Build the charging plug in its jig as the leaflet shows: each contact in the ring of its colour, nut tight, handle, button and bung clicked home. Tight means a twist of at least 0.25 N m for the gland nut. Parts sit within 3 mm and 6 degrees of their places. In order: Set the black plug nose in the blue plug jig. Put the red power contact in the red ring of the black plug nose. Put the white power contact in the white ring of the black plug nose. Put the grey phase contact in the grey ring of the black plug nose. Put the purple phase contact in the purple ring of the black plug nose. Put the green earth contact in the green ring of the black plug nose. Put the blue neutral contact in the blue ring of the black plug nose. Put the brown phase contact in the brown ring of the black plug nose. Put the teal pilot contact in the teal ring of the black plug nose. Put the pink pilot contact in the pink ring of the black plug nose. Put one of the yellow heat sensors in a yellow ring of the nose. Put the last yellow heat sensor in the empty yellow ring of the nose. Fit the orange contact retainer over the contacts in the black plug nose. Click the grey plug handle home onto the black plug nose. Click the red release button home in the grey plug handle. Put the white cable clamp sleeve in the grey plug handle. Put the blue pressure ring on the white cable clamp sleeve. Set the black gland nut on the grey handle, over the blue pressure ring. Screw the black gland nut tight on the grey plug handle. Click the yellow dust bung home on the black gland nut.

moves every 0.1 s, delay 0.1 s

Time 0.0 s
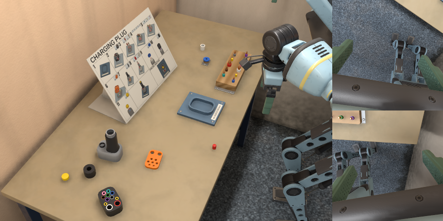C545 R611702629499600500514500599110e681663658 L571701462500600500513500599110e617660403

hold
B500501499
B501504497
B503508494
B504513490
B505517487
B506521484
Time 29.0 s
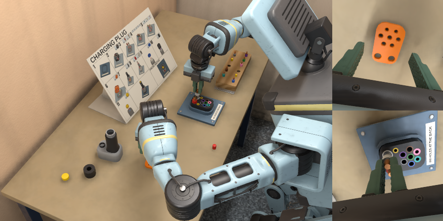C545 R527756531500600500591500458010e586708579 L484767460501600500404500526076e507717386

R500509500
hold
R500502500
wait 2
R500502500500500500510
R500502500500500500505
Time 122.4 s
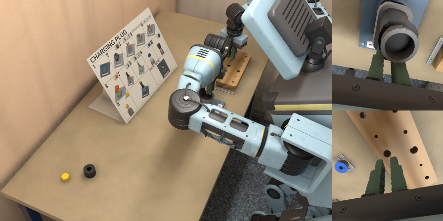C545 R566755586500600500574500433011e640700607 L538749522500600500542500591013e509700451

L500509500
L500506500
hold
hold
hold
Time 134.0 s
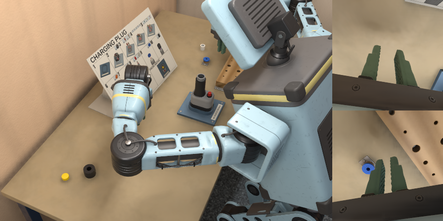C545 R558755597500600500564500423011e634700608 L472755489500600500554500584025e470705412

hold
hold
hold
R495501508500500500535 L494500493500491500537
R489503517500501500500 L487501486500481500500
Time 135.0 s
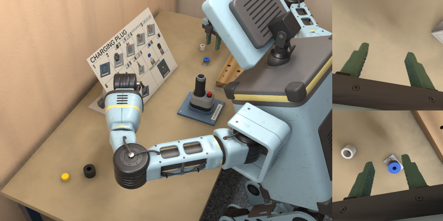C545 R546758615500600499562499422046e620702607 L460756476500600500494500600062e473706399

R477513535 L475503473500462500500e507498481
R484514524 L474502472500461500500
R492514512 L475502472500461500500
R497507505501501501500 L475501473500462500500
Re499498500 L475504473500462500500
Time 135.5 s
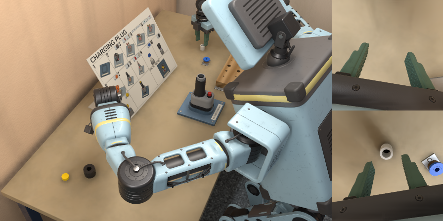C545 R537764628500600500561499421046e610706605 L446757461500600500429500570062e477706390

L475504473500461500500
L475504473500461500500
R500501500 L475506473500462500500
L477507475500465500500
L484509483500475500500
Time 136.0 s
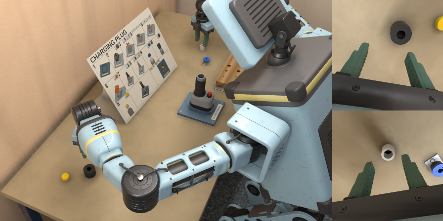C545 R537765628500600500560500420046e611705605 L432760446500600500400500505062e480707385

L491510491500487501500
L496508496500495501500
hold
L500500500500500500500
hold
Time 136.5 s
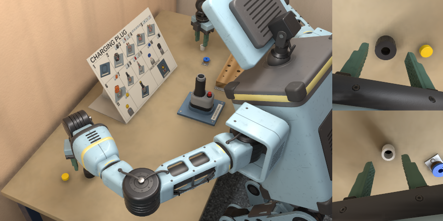C545 R537765628500600500560500420046e611705605 L429763442500600500401500486062e480708385

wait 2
R504505501
R507510502
R507513502
R503511501
R500507500
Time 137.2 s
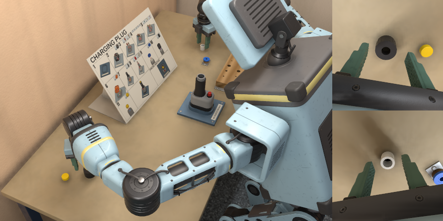C545 R539769629500600500560500420046e613707606 L429763443500600500401500486062e480708385

hold
hold
R500500500500500500460
R500500500500500500460
R500500500500500500462
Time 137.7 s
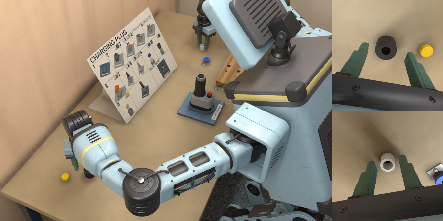C545 R539770629500600500560500420023e612707606 L429763443500600500401500486062e480708385

hold
R500498499
R500492497
R499485493499500500500
R498480481499500501500
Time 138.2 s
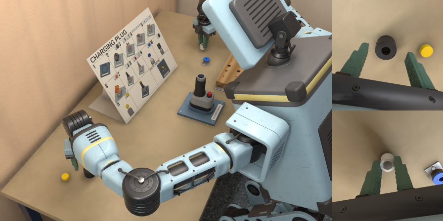C545 R539767627500600500560500420022e613706606 L429763443500600500401500486062e480708385

R497477468498500502500
R497476459498500502500
R496475455498500503500
R495476453498500503500e505488500
R495476453497500503500e500487499 Le499497501
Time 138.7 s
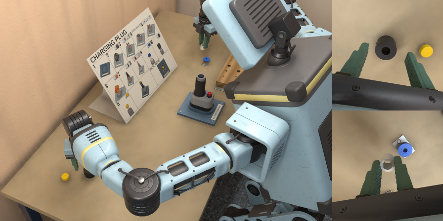C545 R537754606495600497560501420022e617700606 L429763443500600500401500486062e480708385

R495477452497500502500
R495476452497500502500
R495477452497499502500
R495477452498499503500
R495478452498500503500
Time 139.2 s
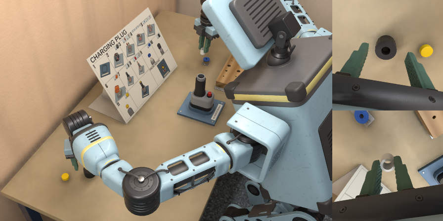C545 R535741579490599492561500421022e613695605 L429763443500600500401500486062e480707385

R495478452497500503500e487485494
R495478452497500503500
R495478452498500503500
R495479451498500503500
R495479451497500503500
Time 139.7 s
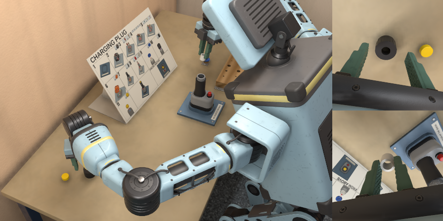C545 R532729553485598488561500421022e604687601 L429763443500600500401500486062e480708385

R495480452497500503500
R495481452498500503500e478483485
R495484457498500503500e479484484
R496490464498499502500e483487486
R498502479
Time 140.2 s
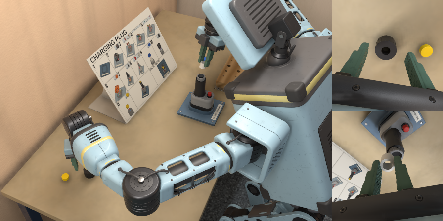C545 R530720529480597485561500421022e593679593 L429763442500600500401500486062e480707385

R500511492
R500510499
hold
hold
hold
R498504500
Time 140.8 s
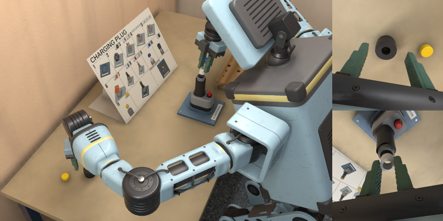C545 R530723526480597484561500421022e591680592 L429763443500600500401500486062e480707385

R496508499
R498508500
R502506502
R502504502503500497500
R501503501505500493500
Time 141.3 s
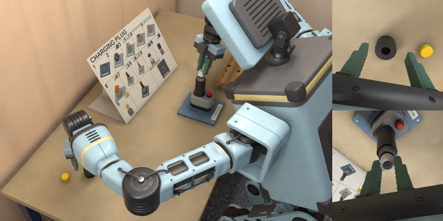C545 R529726527480597484561500421022e590681592 L429763443500600500401500486062e480707385

R499502499507500491500
R499502499507500491500
R499502499507500492500
R499503499507500492500
R499504499
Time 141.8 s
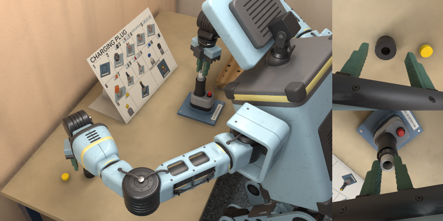C545 R529728526496600497561500421022e582677584 L429763443500600500401500486062e480707385

R499505499
R500505500500500500500
R500504500
hold
R500501500
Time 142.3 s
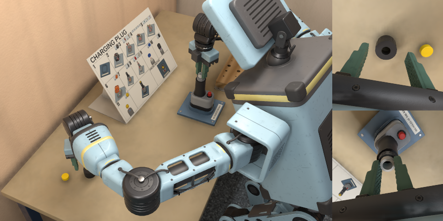C545 R528730526499600499561500421022e580678584 L429763443500600500401500486062e480707385

hold
hold
R500500500500500500512
hold
hold
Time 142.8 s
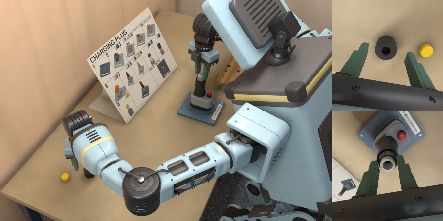C545 R528730526499600499561500421034e580678584 L429763443500600500401500486062e480707385

hold
R500498500
R500492501
R500486505500500500518
R503490517
R506498530
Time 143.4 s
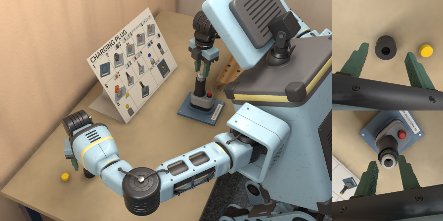C545 R528726528499600499561500421042e583677585 L429763442500600500401500486062e480707385

R507506540
R508511546e528509522
R509515548
R509517548
R509519547500500499500
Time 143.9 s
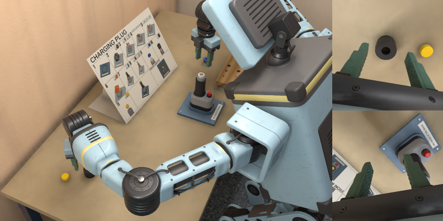C545 R533731551499600499561500421052e598684597 L429763442500600500401500486062e480707385

R508519547
R508521547
R508522546
R508523545e522513509
R508524544e519511507
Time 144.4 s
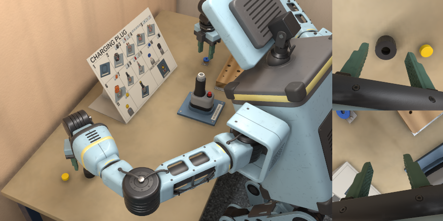C545 R537742577499600499561500421052e611693604 L429763443500600500401500486062e480708385

R508526543
R508528541
R507531536
R505531529
R503527518501500499500
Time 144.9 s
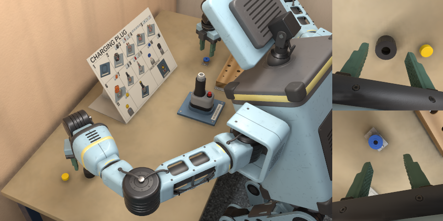C545 R541758598499600499561500421052e618701607 L429763443500600500401500486062e480707385

R501519507
R500510502
hold
hold
hold
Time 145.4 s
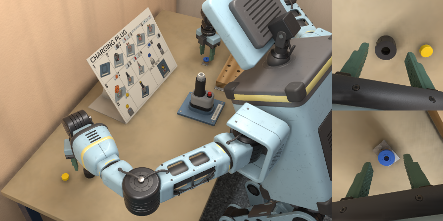C545 R542765602500600500561500421052e618703607 L429763443500600500401500486062e480707385

R500505501
R500511502
R501513501
R500510500
R500506500500500501500
hold
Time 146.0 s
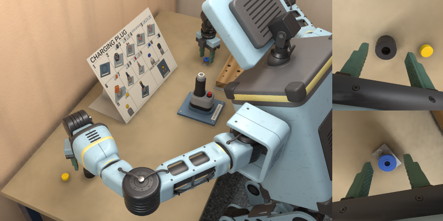C545 R542770602500600500561500421052e618706607 L429763443500600500401500486062e480707385

hold
R500499500500500500460
R500499500500500500460
R500500500500500500460
R500500500500500500472
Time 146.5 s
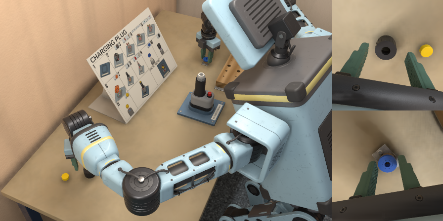C545 R542770602499600500561500421027e618706607 L429763443500600500401500486062e480707385

R500499500
R500492498
R499484494
R497478482499500501500e498487499
R495474470498500502500
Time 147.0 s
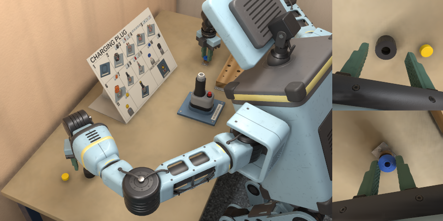C545 R541765600499600500561500421027e618703607 L429763443500600500401500486062e480707385

R494471462497500503500
R493471458497500503500
R493471457497500503500
R493471457497500503500
R493471456497500504500
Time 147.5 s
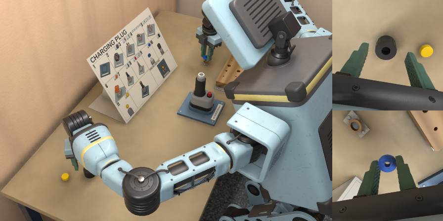C545 R538750579493600495561500421027e614696605 L429763443500600500401500486062e480707385

R493471455497500504500e486484494
R493472455497500503500e482483492
R492473456497500503500e482482491
R492474455497500504500
R492473454497500504500
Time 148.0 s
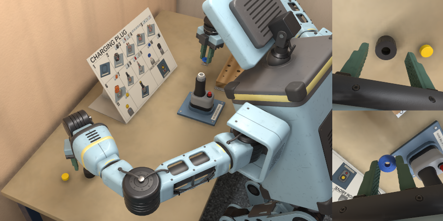C545 R534734554487599490561500421027e605687601 L429763443500600500401500486062e480708385

R493473454497500504500
R493475455497500504500
R493480459497500503500
R494487466497500503500e485486487
R497500480e492493493
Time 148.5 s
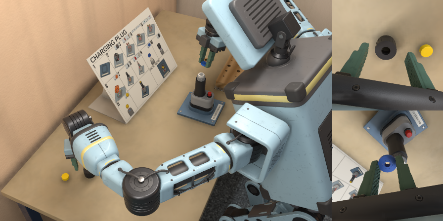C545 R530722530480597485561500421027e594678593 L429763442500600500401500486062e480707385

R499510493e496503499
R500510500
R500504501
hold
hold
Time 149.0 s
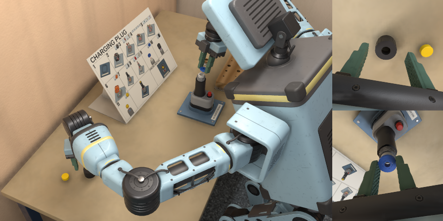C545 R530724527479596484561500421027e593679593 L429763443500600500401500486062e480708385

R495505497
R492509495
R495508497
R501505501
R503503502503500496500
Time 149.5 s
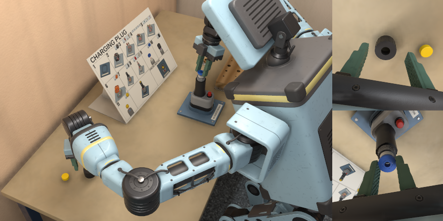C545 R528727526479597484561500421027e591681592 L429763442500600500401500486062e480708385

R501502501507500491500
R499502499508500489500
R499502499508500490500
R500501500507500492500
R500500500506500493500
